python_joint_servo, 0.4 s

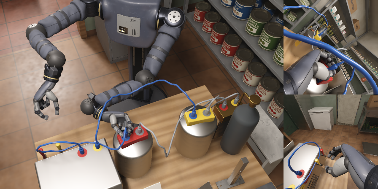R joints 91 30 -73 82 50 -82 114, 723 -137 1138, 42 47 -78, 63 -77 -12, 29, tips 15 25 124, 24 69 125, 6 69 125, -10 40 66, -21 39 59. L joints 59 -10 -46 47 -60 -114 172, 688 166 1078, 79 61 2, 61 -79 1, 12, tips 15 -32 125, 24 -58 125, 5 -58 125, -10 -43 56, -22 -42 51. Torso joints 687. Base. Camera 1271 391 2165, -58 -16 -80, -28 96 1
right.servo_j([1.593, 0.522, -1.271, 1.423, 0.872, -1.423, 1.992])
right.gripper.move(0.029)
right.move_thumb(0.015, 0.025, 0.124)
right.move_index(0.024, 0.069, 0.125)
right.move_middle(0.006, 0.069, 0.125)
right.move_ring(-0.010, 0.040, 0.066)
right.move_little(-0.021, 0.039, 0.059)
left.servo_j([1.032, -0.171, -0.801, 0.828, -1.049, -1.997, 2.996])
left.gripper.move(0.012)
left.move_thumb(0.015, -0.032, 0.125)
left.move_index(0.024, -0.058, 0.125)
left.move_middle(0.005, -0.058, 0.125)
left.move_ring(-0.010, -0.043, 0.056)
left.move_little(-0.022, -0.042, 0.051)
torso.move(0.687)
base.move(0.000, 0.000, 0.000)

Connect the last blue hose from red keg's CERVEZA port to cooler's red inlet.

right.servo_j([1.592, 0.521, -1.272, 1.419, 0.872, -1.422, 1.990])
right.move_middle(0.006, 0.068, 0.125)
left.servo_j([1.030, -0.181, -0.798, 0.802, -1.048, -1.990, 3.017])
left.gripper.move(0.000)
left.move_thumb(0.020, -0.062, 0.113)
left.move_index(0.021, -0.043, 0.119)
left.move_middle(0.006, -0.046, 0.120)
left.move_ring(-0.011, -0.042, 0.056)
left.move_little(-0.021, -0.041, 0.052)
